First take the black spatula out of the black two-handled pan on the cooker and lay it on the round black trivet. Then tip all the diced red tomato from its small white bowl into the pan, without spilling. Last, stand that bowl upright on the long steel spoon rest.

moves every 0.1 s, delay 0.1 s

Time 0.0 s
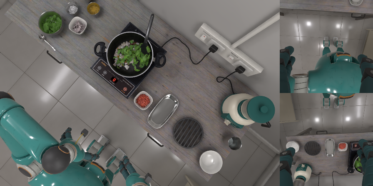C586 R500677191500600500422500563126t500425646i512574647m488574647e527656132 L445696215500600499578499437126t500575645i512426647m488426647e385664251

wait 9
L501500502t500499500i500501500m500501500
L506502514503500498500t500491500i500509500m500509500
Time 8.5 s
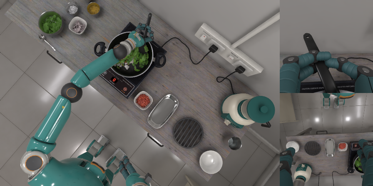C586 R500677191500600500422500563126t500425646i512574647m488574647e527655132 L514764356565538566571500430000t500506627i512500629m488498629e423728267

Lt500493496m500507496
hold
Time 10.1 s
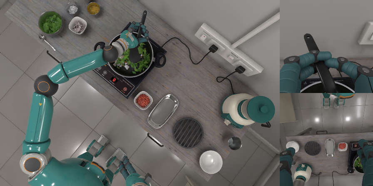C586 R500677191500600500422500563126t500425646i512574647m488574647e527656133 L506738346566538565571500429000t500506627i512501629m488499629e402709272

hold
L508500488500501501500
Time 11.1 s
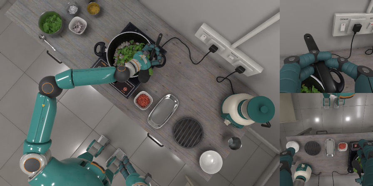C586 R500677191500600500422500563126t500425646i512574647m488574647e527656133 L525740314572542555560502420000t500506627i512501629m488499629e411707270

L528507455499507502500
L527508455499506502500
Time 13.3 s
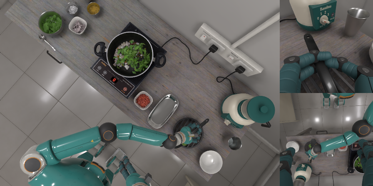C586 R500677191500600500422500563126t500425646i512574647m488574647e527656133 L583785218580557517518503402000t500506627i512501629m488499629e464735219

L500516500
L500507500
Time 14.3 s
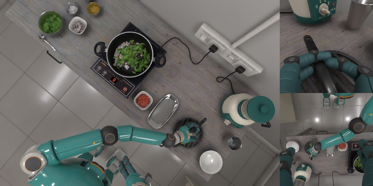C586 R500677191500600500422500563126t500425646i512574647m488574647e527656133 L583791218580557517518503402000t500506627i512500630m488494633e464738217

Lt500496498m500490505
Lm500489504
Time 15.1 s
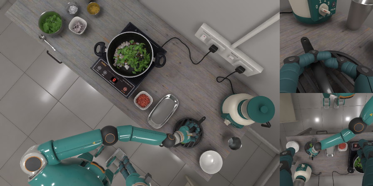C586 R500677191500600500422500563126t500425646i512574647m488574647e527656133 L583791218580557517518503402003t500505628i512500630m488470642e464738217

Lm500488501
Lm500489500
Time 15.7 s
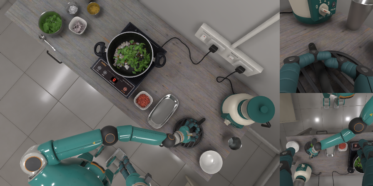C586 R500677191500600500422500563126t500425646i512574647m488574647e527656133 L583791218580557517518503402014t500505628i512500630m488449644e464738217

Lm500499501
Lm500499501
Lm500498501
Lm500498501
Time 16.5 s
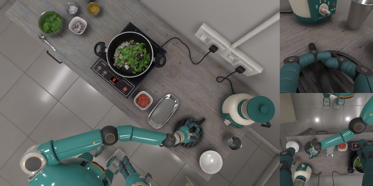C586 R500677191500600500422500563126t500425646i512574647m488574647e527656133 L583791218580557517518503402016t500505628i512500630m488443646e464738217

L499497499t500514502i500487501m500520495
L497485499t500525503i500468502m500524486
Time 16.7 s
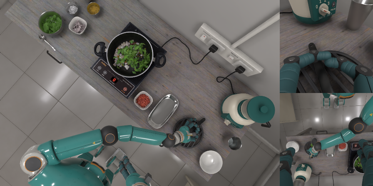C586 R500677191500600500422500563126t500425646i512574647m488574647e527656133 L583791218580557517518503402017t500505628i512500630m488443647e464737218

L493472500t500528509i500463513m500512497
L484463503501502501500t500531515i500462515m500492504e489467535
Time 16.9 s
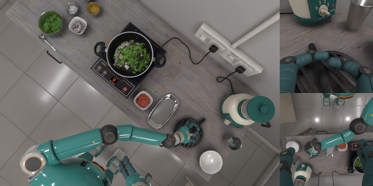C586 R500677191500600500422500563126t500425646i512574647m488574647e527656133 L582787218580557517519503402030t500521630i512483632m488463639e463733223

L474462507501505502500t500531514i500469512m500478509e481464545
L465467515500509503500t500533509i500470506m500479505e471465552
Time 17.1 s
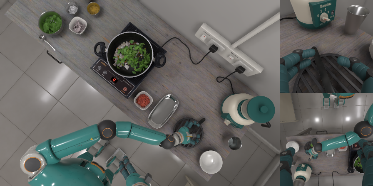C586 R500677191500600500422500563126t500425646i512574647m488574647e527656132 L578779219580558516517504401064t500538640i512460644m488455644e460725232

L460475521500512504500t500525503i500475502m500481502e465469551
L458479526500514504500t500517500m500486500e461471546
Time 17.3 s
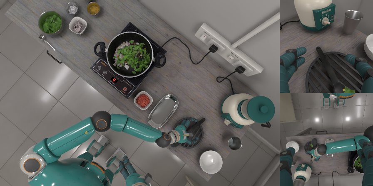C586 R500677191500600500422500563126t500425646i512574647m488574647e527656133 L570772223580559510509505401100t500559646i512443647m488441647e452718243

L458481526500514504500i500492499
L457483526500514504500
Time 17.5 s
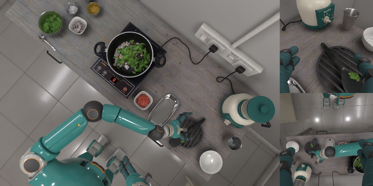C586 R500677191500600500422500563126t500425646i512574647m488574647e527655132 L561768228579562503499505400120t500569646i512432647m488432647e444713252

L456488526500515505500
L456492528501516505500
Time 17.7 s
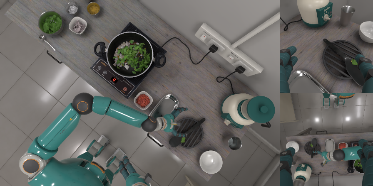C586 R500677191500600500422500563126t500425646i512574647m488574647e527655132 L551765234577564495489505401123t500570646i512431647m488430647e434709259

L456496528501516505500
L456500527500515505500
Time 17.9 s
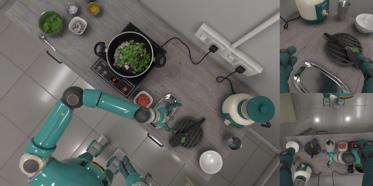C586 R500677191500600500422500563126t500425646i512574647m488574647e527655132 L542763240574567487478506403123t500571645i512431647m488430647e425708265

L456503527500515505500
L456506528500515505500
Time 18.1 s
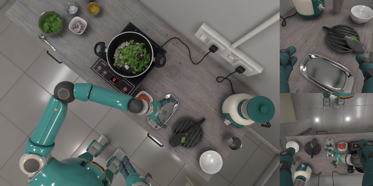C586 R500677191500600500422500563126t500425646i512574647m488574647e527655132 L532764245569569480468505405123t500571645i512430646m488430647e416712269

L456508528500515504500
L457510527501515504500
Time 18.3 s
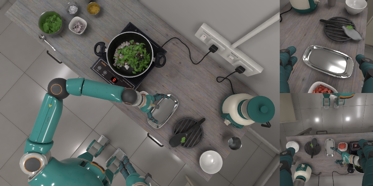C586 R500677191500600500422500563126t500425646i512574647m488574647e527655132 L523765251564571473458504409123t500571645i512430646m488430647e409716272

L458512527501514504500
L458514527500514504500e478510505
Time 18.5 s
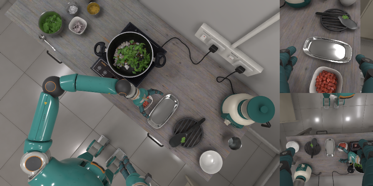C586 R500677191500600500422500563126t500425646i512574647m488574647e527655132 L513767257559573467448503415123t500571645i512430646m488430647e403719273

L460514525500513504500
L468512520501511503500
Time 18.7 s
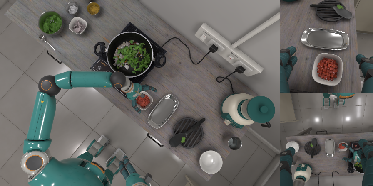C586 R500677191500600500422500563126t500425646i512574647m488574647e527656133 L504771263553575461440501420123t500571645i512430646m488430647e398721274

L479508514501508502500
L489505507500504502500
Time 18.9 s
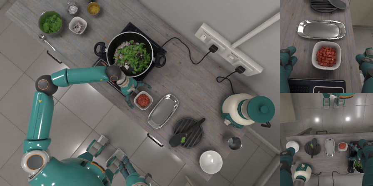C586 R500677191500600500422500563126t500425646i512574647m488574647e527656133 L498773267549576458434501425123t500571645i512430646m488430647e396723275

L497501502
hold
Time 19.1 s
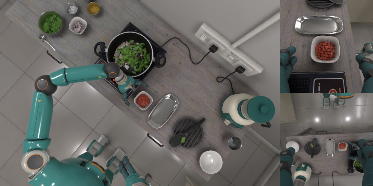C586 R500677191500600500422500563126t500425646i512574647m488574647e527656133 L496773268547577457433500426123t500571645i512430646m488430647e396723275

hold
L504510497
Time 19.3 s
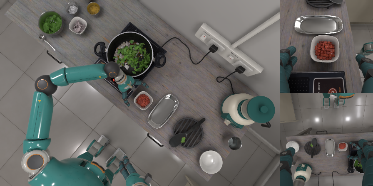C586 R500677191500600500422500563126t500425646i512574647m488574647e527656133 L496774268547577457433500426123t500571645i512430646m488430647e396723275

L509520494
L512529492
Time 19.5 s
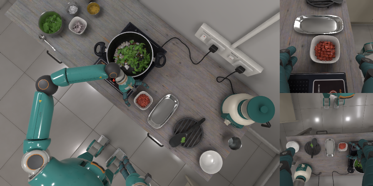C586 R500677191500600500422500563126t500425646i512574647m488574647e527656133 L498778266547577456433500426123t500571645i512430646m488430647e398725274

L513530492
L512529492
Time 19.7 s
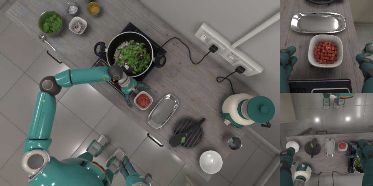C586 R500677191500600500422500563126t500425646i512574647m488574647e527656133 L500784265547577456432500426123t500571645i512430646m488430647e400729274

L511524492
L509519492
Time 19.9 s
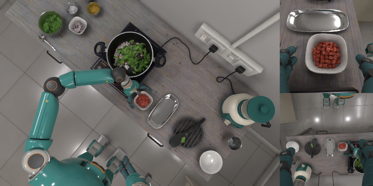C586 R500677191500600500422500563126t500425646i512574647m488574647e527656133 L503790263547577457433500426123t500571645i512430646m488430647e403732273

L507515494e507504498
L504508497e504500499
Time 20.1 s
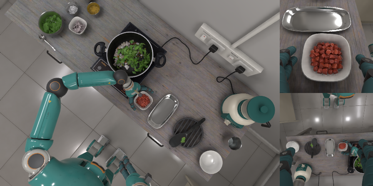C586 R500677191500600500422500563126t500425646i512574647m488574647e527656133 L504793261547577457433500426123t500571645i512430646m488430647e405733273

L502502499
hold
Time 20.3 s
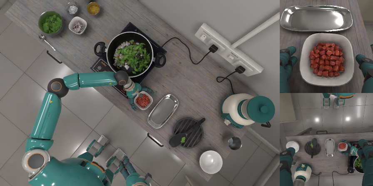C586 R500677191500600500422500563126t500425646i512574647m488574647e527656133 L505794261547577457433500426123t500571645i512430646m488430647e405733273

hold
Lt500495500i500505500m500504500
Lt500487500i500512500m500511500
Li500512500m500511500
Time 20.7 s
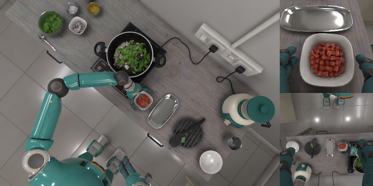C586 R500677191500600500422500563126t500425646i512574647m488574647e527656133 L505794261547577457433500426118t500568646i512433647m488432647e405733273

Lt500491500i500512500m500511500
Lt500495500i500512500m500510500
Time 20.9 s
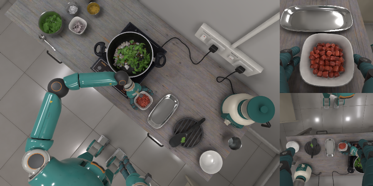C586 R500677191500600500422500563126t500425646i512574647m488574647e527656133 L505794261547577457433500426101t500559646i512442647m488441647e405733273

Lt500496500i500512500m500511500
Lt500495500i500512497m500511500
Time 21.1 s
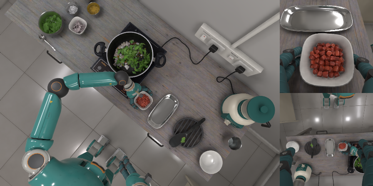C586 R500677191500600500422500563126t500425646i512574647m488574647e527656133 L505794261547577457433500426092t500556646i512448647m488446647e405733273

Lt500493500i500499500m500511496
Lt500498501i500504501m500501500
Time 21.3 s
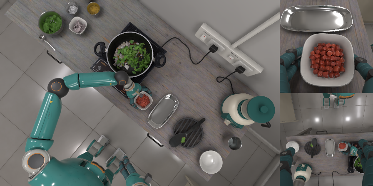C586 R500677191500600500422500563126t500425646i512574647m488574647e527656133 L505794261547577457433500426086t500556646i512451646m488453647e405733273

Lt500486501i500514501m500507500
Lt500475500i500525499m500517501
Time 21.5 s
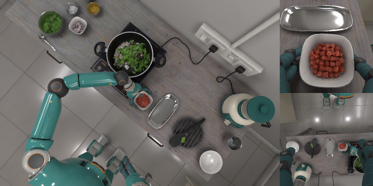C586 R500677191500600500422500563126t500425646i512574647m488574647e527656133 L505794261547577457433500426087t500555646i512449646m488452646e405733273

Lt500472498i500526498m500521499
L500498500t500470496i500531496m500525497
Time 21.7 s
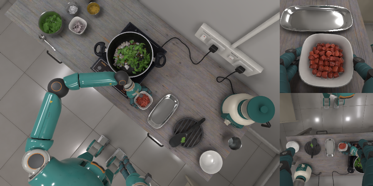C586 R500677191500600500422500563126t500425646i512574647m488574647e527656133 L505794261547577457433500426083t500552646i512450647m488453647e405733273

L500491500t500472497i500532496
L500482500t500474497m500526496
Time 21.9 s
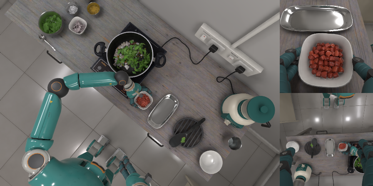C586 R500677191500600500422500563126t500425646i512574647m488574647e527656133 L505793261547577457433500426081t500549645i512450647m488453647e405732273

L500476500m500526497
L499474500
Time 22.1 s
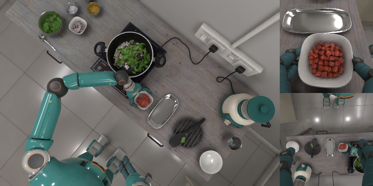C586 R500677191500600500422500563126t500425646i512574647m488574647e527656133 L505789261547577457433500426081t500550645i512450647m488453647e405730273

L499477500
L500483500
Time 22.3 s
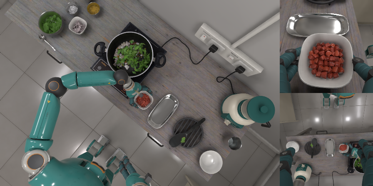C586 R500677191500600500422500563126t500425646i512574647m488574647e527656133 L505783261547577457433500426081t500550645i512450647m488453647e404727273

L500490500
L500496500
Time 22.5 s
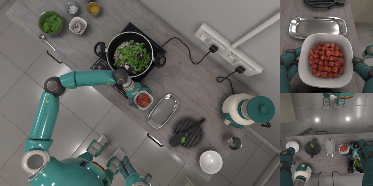C586 R500677191500600500422500563126t500425646i512574647m488574647e527656133 L505780261547577457433500426081t500550645i512450647m488453647e404726273

hold
hold
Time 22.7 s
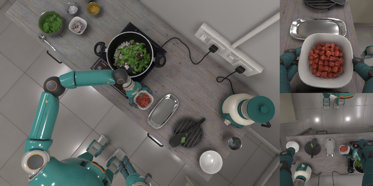C586 R500677191500600500422500563126t500425646i512574647m488574647e527656133 L505780261547577457433500426081t500550645i512450647m488453647e404726273

L496488508501497500500
L491475517502494500500
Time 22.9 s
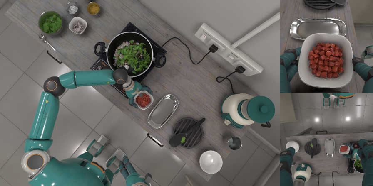C586 R500677191500600500422500563126t500425646i512574647m488574647e527656133 L504779262548577458434500425081t500550645i512450647m488453647e403725274

L486462525503491500500
L482457531504489501500e479471501
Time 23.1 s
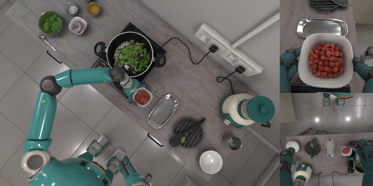C586 R500677191500600500422500563126t500425646i512574647m488574647e527656133 L501771268551578463439502421081t500550645i512450647m488453647e399721274

L480454536505487501500e477468499
L479458539507486502500
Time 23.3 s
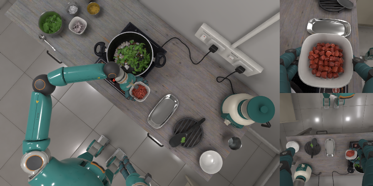C586 R500677191500600500422500563126t500425646i512574647m488574647e527655132 L497761276553579471447505415081t500550645i512450647m488453647e394713274

L476469544509484503500
L475481549511482504500
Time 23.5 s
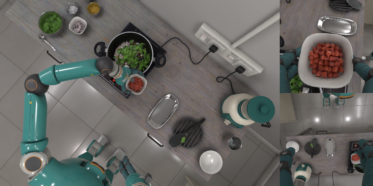C586 R500677191500600500422500563126t500425646i512574647m488574647e527655132 L492754286554582482457509410081t500550645i512450647m488453647e389708273

L475488548513482506500
L477491545514483508500
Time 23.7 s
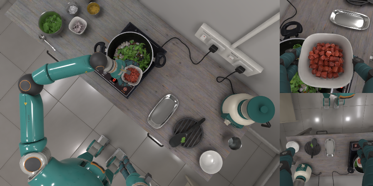C586 R500677192500600500422500563126t500425646i512574647m488574647e527655132 L487751297552585497469516406081t500550645i512450647m488453647e386705273

L479493541515484509500
L481494538515485511500
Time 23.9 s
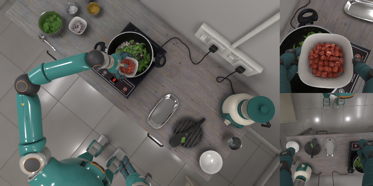C586 R500677191500600500422500563126t500425646i512574647m488574647e527655132 L482750306546588513479525406081t500550645i512450647m488453647e385703272

L485494535516487513500e512485496
Re499497498 L488494534517490514500e518486496
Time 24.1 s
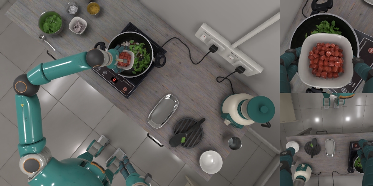C586 R500677191500600500422500563126t500425646i512574647m488574647e527655132 L478749314536589527485534407081t500550645i512450647m488453647e388700272

Re500502501 L491494531517495515500
L493499527517498517500
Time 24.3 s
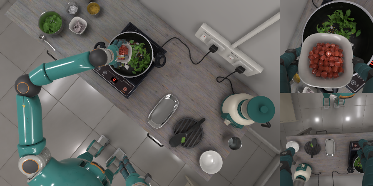C586 R500677191500600500422500563126t500425646i512574647m488574647e527655132 L476748322525588540485544411081t500550645i512450647m488454647e392698271

L497499524518499517500
L498499521518500516500
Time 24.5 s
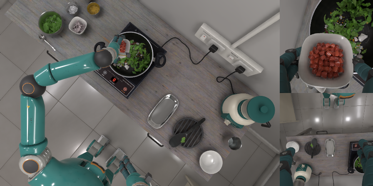C586 R500677192500600500422500563126t500425646i512574647m488574647e527656132 L475747328514585552480553418081t500550645i512450647m488454647e397697270

L499502515517500516500
L501501511517500516500
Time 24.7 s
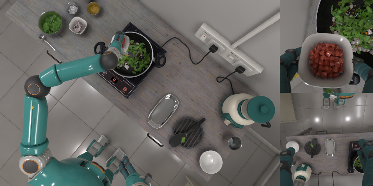C586 R500677191500600500422500563126t500425646i512574647m488574647e527656132 L474747332504578562473561425081t500550645i512450647m488454647e402697270

L504501505517500516500e524498495
L506500499516500515500e524497494
